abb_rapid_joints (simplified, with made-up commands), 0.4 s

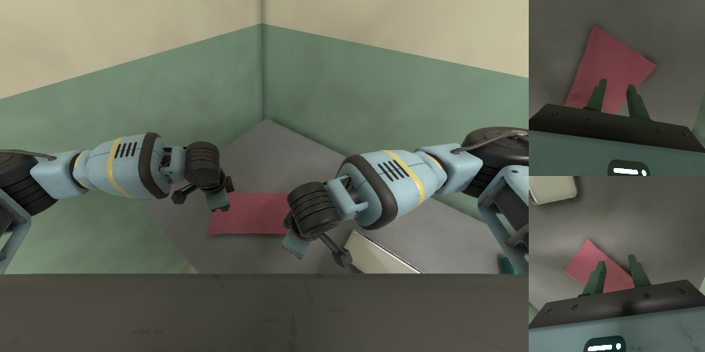R joints 103 27 -102 132 71 -88 52, 312 -92 104, 10 -6 -99, -82 57 -12, 40. L joints 97 36 -93 116 68 -84 9, 431 127 94, 14 0 -99, 94 30 13, 36. Torso joints 461. Base. Head 0 52. Camera 155 0 571, 62 0 -78, 0 -100 0
T_ROB_R: MoveAbsJ [103.0,27.4,-102.5,132.4,70.6,-87.7,51.9], v10, fine, tool0;
T_ROB_R: g_MoveTo 39.9;
T_ROB_L: MoveAbsJ [96.6,36.2,-92.9,115.9,67.9,-83.7,8.9], v10, fine, tool0;
T_ROB_L: g_MoveTo 36.0;
Set_torso [460.9];
Set_base [0.0,0.0,0.0];
Set_head [0.0,51.7];

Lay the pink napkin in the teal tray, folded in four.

T_ROB_R: MoveAbsJ [102.1,21.9,-98.7,127.1,75.5,-89.3,68.0], v100, fine, tool0;
T_ROB_R: g_MoveTo 45.9;
T_ROB_L: MoveAbsJ [99.0,26.2,-90.4,100.6,74.4,-84.6,5.8], v200, fine, tool0;
T_ROB_L: g_MoveTo 45.0;
Set_base [0.0,-0.1,0.0];
Set_head [-0.1,51.7];
